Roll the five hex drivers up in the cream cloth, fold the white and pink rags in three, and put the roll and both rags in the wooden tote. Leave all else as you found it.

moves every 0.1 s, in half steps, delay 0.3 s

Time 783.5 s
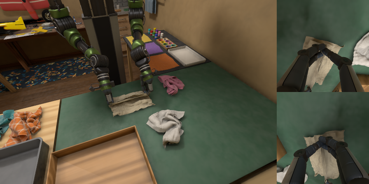C544 R454636365504599489468512594000t500495644i512498644m488502647e389555447 L509637384504599489551488415000t500506645i512498647m488497647e494555487

hold
hold
hold
R496490505 L498490506
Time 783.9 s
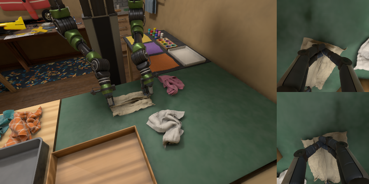C544 R455640365503600491467509594000t500495644i512498644m488502647e392555445 L509640384503600491551491414000t500506645i512498647m488497647e494555484

R494480511 L497482509
R493466519 L495468515
R491454525498500499500 L492458523498500499500
R489450532 L490452528
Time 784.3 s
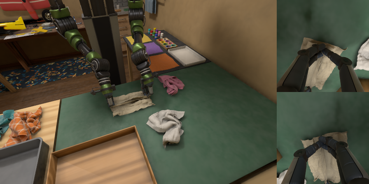C544 R454640365503600491467509594000t500495644i512498644m488502647e392555445 L509640384503600491551491414000t500506645i512498647m488497647e494555484

R487452536 L488454534
R485458542502500501500 L486458540502500501500
R484464545504500501500 L485464543504500501500
R483472547508500503500 L483472547508500503500
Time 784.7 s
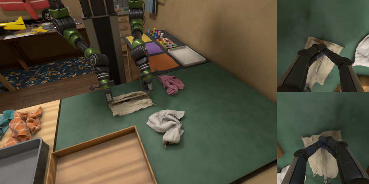C544 R453634368503600491467510594000t500495644i512498644m488502647e388555449 L508634387503600491551490414000t500506645i512498647m488497647e494554489

R483480547508500503500 L483480549508500503500
R483488547509500503500 L483490549509500503500
R483498549511500504500 L485498548509500503500
R484504545511500504500 L487506544511500504500
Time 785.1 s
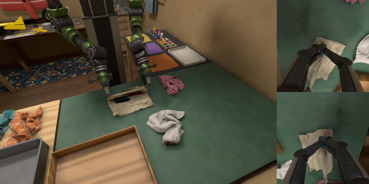C544 R451628375503600492467508594000t500495644i512498644m488502647e382554454 L506628393503600492551492414000t500506645i512498647m488497647e494554497

R486512540509500503500 L486512540509500503500
R488518534508500503500 L488518534509500503500
R490522528506500502500 L489522530508500503500
R492520523506500502500 L494520523506500502500
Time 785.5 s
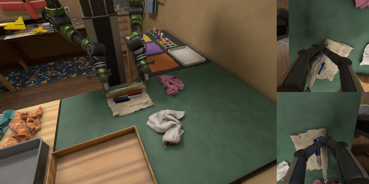C544 R448627383501600498467502594000t500495644i512498644m488502647e379553456 L503627401501600498551498414000t500506645i512498647m488497647e494553502

R494518517 L494516517504500501500
R496510511 L496510511
R498506506502500501500 L498504506
hold
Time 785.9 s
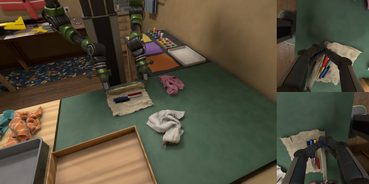C544 R446630388499600502467498595000t500495644i512498644m488502647e377553457 L501631406499600502551502414000t500506645i512498647m488497647e494552504

R499500502
hold
hold
hold
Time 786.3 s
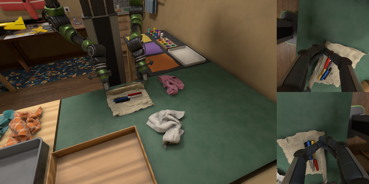C544 R446632389499600503467497594000t500495644i512498644m488502647e377553457 L501632408499600503551503414000t500506645i512498647m488497647e494552504

R500496494496500499500 L503496492498500499500
R503494486494500498500 L506494483494500498500
R507494475491500497500 L511494470491500497500
R511496470489500496500 L513496464489500496500
R512500466489500496500 L513500462489500496500
R513504464489500496500 L513504464491500497500
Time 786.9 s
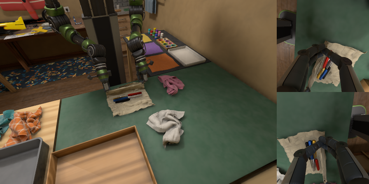C544 R446631388500600501467498595000t500495644i512498644m488502647e377553457 L502631406499600502551502414000t500506645i512498647m488497647e494552503

R512508466 L512506466491500497500
R511510468492500497500 L511510468492500497500
R511514470494500498500 L511514470494500498500
R511516470 L511516470
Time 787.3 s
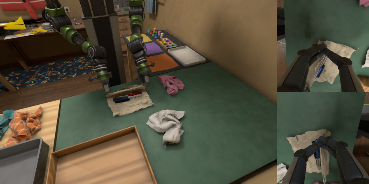C544 R449631382502600495467505594000t500495644i512498644m488502647e379554456 L504632399501600496551496414000t500506645i512498647m488497647e494553500

R507518473 L510516472496500499500
R507518475498500499500 L509518475
R507516479 L505516479500500500500
R505516485500500500500 L503516484
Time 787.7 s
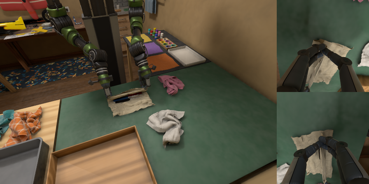C544 R450634376503600493468508594000t500495644i512498644m488502647e382554454 L506634394502600493551493414000t500506645i512498647m488497647e494554496

R504512489 L504514489
R503512492502500501500 L503510492
L501506496
L501502498500500500500
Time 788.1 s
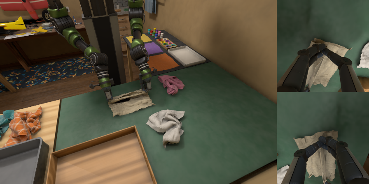C544 R452637373503600493468508594000t500495644i512498644m488502647e385554451 L507637390502600493551492414000t500506645i512498647m488497647e494554491

hold
hold
hold
hold
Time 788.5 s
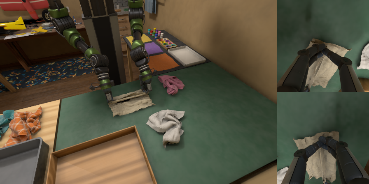C544 R452638372503600493468507594000t500495644i512498644m488502647e387555449 L507638389502600493551493414000t500506645i512498647m488497647e494554489

R503504492504500501500 L499506496504500501500
R505506487506500502500 L501510490508500503500
R505506487506500502500 L501510490
R501504492
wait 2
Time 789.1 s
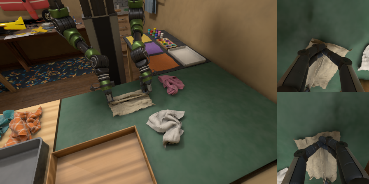C544 R452639371502600495467505594000t500495644i512498644m488502647e388555448 L507639388502600495551495414000t500506645i512498647m488497647e494554488

hold
hold
hold
Rt500523485i500485491 Li500522487
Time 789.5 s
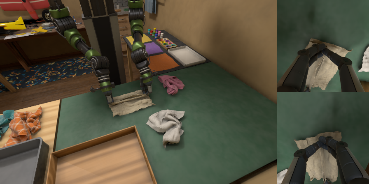C544 R453639370502600496468504594000t500495644i512498644m488502647e389555447 L508640388501600496551496414000t500506645i512498647m488497647e494555486

Rt500515491i500493495m500487492 Lt500483490i500513492m500513493
Rt500499498i500508500m500503498 Lt500500497i500497497m500498497
Rt500488501i500515501m500514499 Lt500511501i500487500m500487500
Rt500485502i500516502m500516500 Lt500514502i500484500m500485501
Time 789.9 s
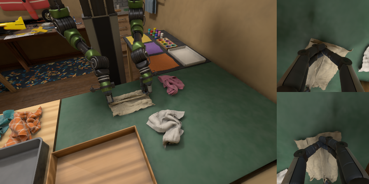C544 R453639370502600496467504594000t500495644i512498644m488502647e390555447 L508640388501600496551496414000t500506645i512498647m488497647e494555486

Rt500486502i500514502m500515501 Lt500514502i500484501m500486501
Rt500494501m500507501 Lt500506501i500492501m500494501
Rm500502501 Lt500501500i500497500
Rt500501500
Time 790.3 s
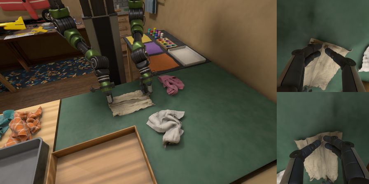C544 R453639370501600496467504594012t500484645i512512646m488514646e389555447 L508640388501600496551496414014t500516645i512486646m488485646e494555486

Rm500499500 Li500501500
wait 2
R497494501502500501500 L502494501502502501500
R496488499 L504488501502504501500
R495478496504500501500 L509478499504508501500
R496472492506500502500 L510472497506510502500
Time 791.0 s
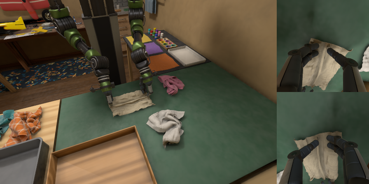C544 R453639370501600496467504594020t500481645i512518646m488518647e389555447 L508640388501600496551496414021t500520646i512482647m488481647e494555486

R502474482508502503500 L514472486506510502500
R510482465508502503500 L517478470506508502500
R523492447508502503500 L522490449508504503500
R533502431508500503500 L525500430508502503500
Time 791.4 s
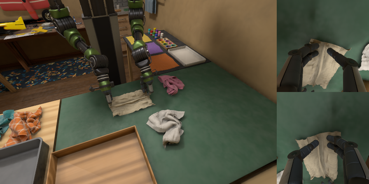C544 R452636369501600498467502595020t500481645i512518646m488518647e390555447 L509637388500600498548498412021t500520646i512482647m488481647e494555486

R537508430508500503500 L523506428508500503500
R535514438506500502500 L519510435508500503500
R529516455504500501500 L513514450
R521518469504500501500 L509516463
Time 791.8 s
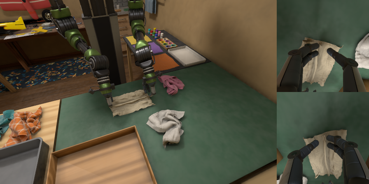C544 R455635362499600503468497595020t500481645i512518646m488518647e396554440 L512635381499600502545503411021t500520646i512482647m488481647e495554477

R513514481 L504516476502500501500
R508512488 L503512484
R505508493 L501508490
hold
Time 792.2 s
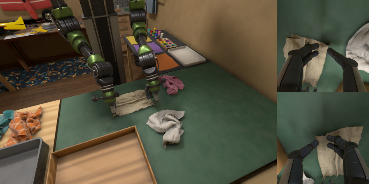C544 R460638353498600506468493595020t500481645i512518646m488518647e404552430 L515638371498600506545506411021t500520646i512482647m488481647e496553465

hold
hold
R499498502
hold
